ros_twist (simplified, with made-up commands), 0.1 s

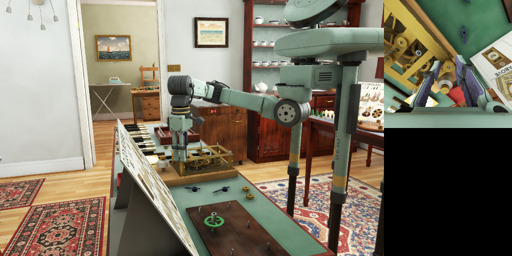R 668 7 109, 0 0 -100, 61 79 0, 33. Base. Camera 865 943 415, -24 -95 -22, -97 25 -2

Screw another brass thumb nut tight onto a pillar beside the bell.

twist: {linear: {x: -0.004, y: 0.005, z: 0.005}, angular: {x: 0.00, y: 0.02, z: 2.29}}
gripper: {position: 0.033}
cmd_vel: {linear: {x: 0.000, y: 0.000}, angular: {z: 0.00}}
